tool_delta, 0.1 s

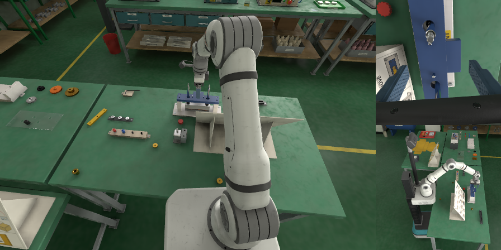R 58 601 681, 0 100 0, 10 0 100, 87. Base. Head -2 53. Camera 764, 0 80 60, 100 0 0

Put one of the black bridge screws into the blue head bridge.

R514496473500500491500 B500500500 E501500
